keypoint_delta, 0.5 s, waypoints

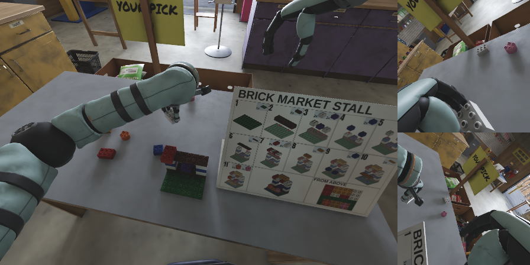R 168 149 331, 0 100 0, -49 0 87, 52, tips 13 7 104, 18 71 105, 3 71 105. L -86 376 395, 0 100 1, 60 1 -80, 42, tips 13 -9 105, 17 -63 105, 3 -63 105. Base. Camera 1270, 1 77 64, 100 -2 0

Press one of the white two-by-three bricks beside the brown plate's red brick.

R500500500497500503502500496t500501500i500500500m500500500 L514464410478496489544502485t502471494i500518495m500511497 B500500501
